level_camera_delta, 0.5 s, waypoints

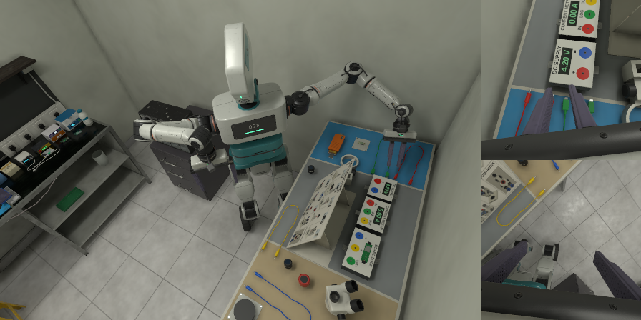R -242 851 639, 0 100 0, -99 0 -16, 128. L 556 1115 837, -14 86 -49, -97 -2 25, 31. Base. Camera 1229, -13 74 65, 98 18 0

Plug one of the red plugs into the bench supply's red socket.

R500500500500500500500 L552558543495497499500 B500500500
